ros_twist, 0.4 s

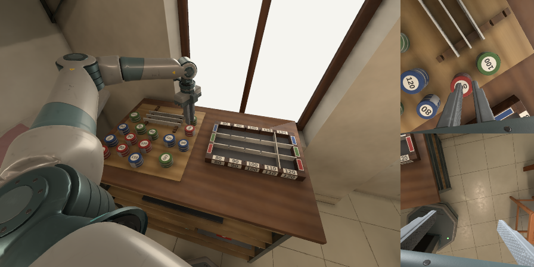R 473 -338 283, 0 0 -100, 0 -100 0, 128. L 596 441 84, 1 -1 -100, 100 -8 1, 20. Base. Head 35 43. Camera 122 48 577, 59 41 -69, 57 -82 0

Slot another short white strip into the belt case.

right_twist: {linear: {x: 0.000, y: 0.001, z: 0.000}, angular: {x: 0.00, y: 0.00, z: 0.00}}
right_gripper: {position: 0.128}
left_twist: {linear: {x: -0.065, y: 0.236, z: 0.001}, angular: {x: -0.01, y: 0.00, z: 0.65}}
left_gripper: {position: 0.020}
cmd_vel: {linear: {x: 0.000, y: 0.000}, angular: {z: 0.000}}
head: {pan: 0.00, tilt: 0.00}
